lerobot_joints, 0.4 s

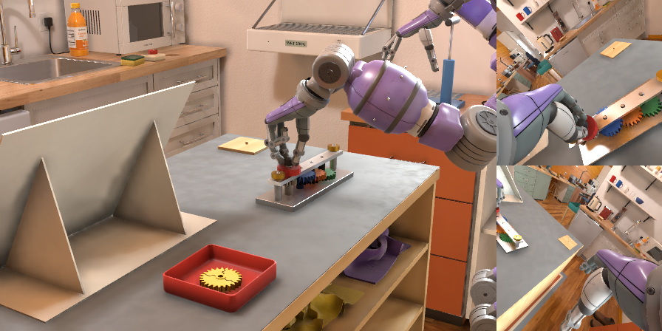R joints 156 17 -80 126 -87 99 -71, 353 38 215, 0 0 -100, 100 0 0, 96, tips 15 -12 123, 21 106 124, 4 106 125, -13 107 122. L joints 75 66 -12 81 77 -84 -18, 541 477 93, -1 0 -100, -96 29 1, 11, tips 15 -32 125, 24 -58 126, 6 -59 125, -10 -43 56. Torso joints 353. Base. Camera 208 1703 489, 31 -90 -31, -95 -32 -1
{"right_j1.pos": 155.5, "right_j2.pos": 16.5, "right_j3.pos": -79.7, "right_j4.pos": 126.0, "right_j5.pos": -86.9, "right_j6.pos": 99.4, "right_j7.pos": -70.5, "right_grip.pos": 100, "right_thumb_x.pos": 14.9, "right_thumb_y.pos": -12.0, "right_thumb_z.pos": 123.1, "right_index_x.pos": 21.1, "right_index_y.pos": 105.6, "right_index_z.pos": 124.2, "right_middle_x.pos": 3.9, "right_middle_y.pos": 106.3, "right_middle_z.pos": 125.3, "right_ring_x.pos": -12.5, "right_ring_y.pos": 106.7, "right_ring_z.pos": 121.6, "left_j1.pos": 75.2, "left_j2.pos": 66.2, "left_j3.pos": -12.0, "left_j4.pos": 80.7, "left_j5.pos": 77.0, "left_j6.pos": -84.1, "left_j7.pos": -18.4, "left_grip.pos": 12, "left_thumb_x.pos": 14.9, "left_thumb_y.pos": -32.1, "left_thumb_z.pos": 124.8, "left_index_x.pos": 24.5, "left_index_y.pos": -58.0, "left_index_z.pos": 126.3, "left_middle_x.pos": 6.3, "left_middle_y.pos": -59.0, "left_middle_z.pos": 125.2, "left_ring_x.pos": -9.9, "left_ring_y.pos": -43.0, "left_ring_z.pos": 56.4, "t1.pos": 353.4, "forward.pos": 0.0, "left.pos": 0.0, "turn_left.pos": 0.0}

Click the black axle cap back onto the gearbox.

{"right_j1.pos": 155.5, "right_j2.pos": 16.4, "right_j3.pos": -79.8, "right_j4.pos": 125.8, "right_j5.pos": -87.0, "right_j6.pos": 99.4, "right_j7.pos": -70.6, "right_grip.pos": 100, "right_thumb_x.pos": 14.9, "right_thumb_y.pos": -12.0, "right_thumb_z.pos": 123.1, "right_index_x.pos": 21.1, "right_index_y.pos": 105.6, "right_index_z.pos": 124.2, "right_middle_x.pos": 3.9, "right_middle_y.pos": 106.3, "right_middle_z.pos": 125.3, "right_ring_x.pos": -12.6, "right_ring_y.pos": 106.7, "right_ring_z.pos": 121.6, "left_j1.pos": 73.7, "left_j2.pos": 66.3, "left_j3.pos": -11.7, "left_j4.pos": 80.7, "left_j5.pos": 77.1, "left_j6.pos": -83.0, "left_j7.pos": -18.7, "left_grip.pos": 0, "left_thumb_x.pos": 16.9, "left_thumb_y.pos": -54.6, "left_thumb_z.pos": 116.9, "left_index_x.pos": 21.4, "left_index_y.pos": -44.6, "left_index_z.pos": 121.2, "left_middle_x.pos": 6.0, "left_middle_y.pos": -49.1, "left_middle_z.pos": 120.2, "left_ring_x.pos": -9.9, "left_ring_y.pos": -43.2, "left_ring_z.pos": 56.2, "t1.pos": 353.4, "forward.pos": 0.0, "left.pos": 0.0, "turn_left.pos": 0.0}
